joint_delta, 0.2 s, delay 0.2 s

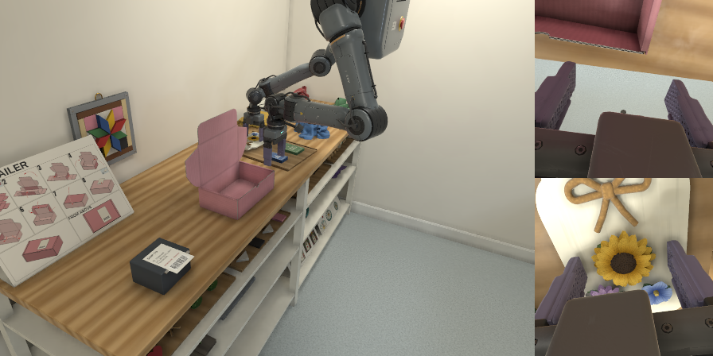R joints 35 3 -21 33 -32 -62 -42, 548 -172 882, -1 0 -100, 100 -7 -1, 84. L joints -33 10 -15 124 7 -90 11, 229 195 992, 0 0 -100, 0 -100 0, 94. Torso joints 771. Base. Camera -365 1322 1586, 43 -77 -47, -87 -50 3

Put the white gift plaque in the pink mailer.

R507496490476519520488500 L500499501500500500499500 B500500500
